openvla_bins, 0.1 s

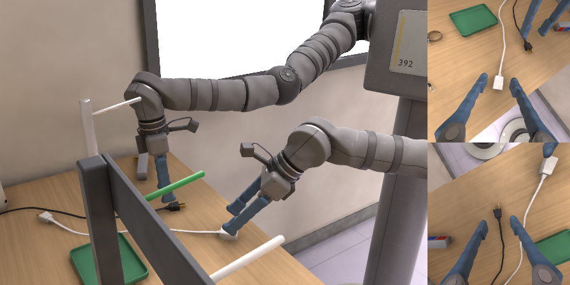R -120 117 970, 12 90 41, 27 37 -89, 55. L 44 167 867, -61 68 42, 15 -42 90, 55. Camera 575, -1 -91 -42

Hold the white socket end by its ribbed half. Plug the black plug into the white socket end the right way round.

129 132 130 128 128 128 85 126 131 130 128 128 128 93
